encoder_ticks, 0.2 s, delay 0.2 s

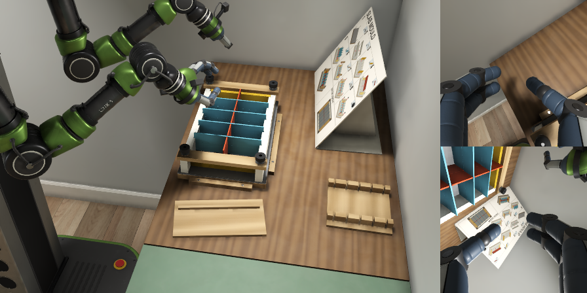R joints -36 6 117 -5 -83 -49, 516 153 1101, 43 83 -36, -37 52 77, 33, tips 0 -25 145, 12 25 147, -12 24 147. L joints 26 -1 124 7 -82 101, 480 484 1045, 16 67 -72, 79 -53 -31, 33, tips 0 25 146, 12 -24 146, -12 -25 146. Torso joints 711. Base. Camera 730 -963 1833, -13 75 -64, 99 17 0
1640,2113,3377,1987,1106,1491,33,0,-25,145,12,25,147,-12,24,147,2346,2037,3454,2129,1114,3195,33,0,25,146,12,-24,146,-12,-25,146,711,0,0,2048

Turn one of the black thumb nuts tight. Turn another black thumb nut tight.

1632,2104,3377,1954,1123,1001,33,0,-25,145,12,25,147,-12,24,147,2355,2025,3444,2159,1140,3678,33,0,24,146,12,-24,146,-12,-24,146,711,0,0,2048
